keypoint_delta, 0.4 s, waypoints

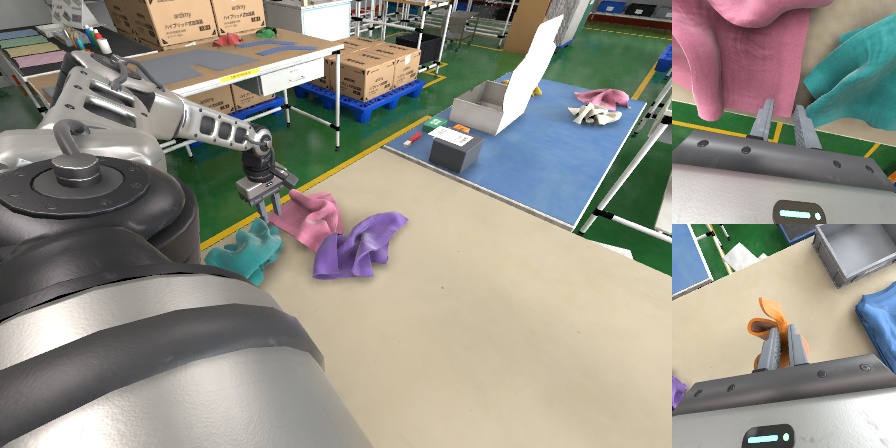R 425 188 100, 56 79 25, 52 -10 -85, 12. L -163 513 584, 3 100 3, -70 4 -71, 29. Base. Head 54 43. Camera 531, 0 68 73, 100 0 0

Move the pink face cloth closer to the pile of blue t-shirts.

R500500500503499495497500505 L500506500499501500499501500 B500500500 E499500
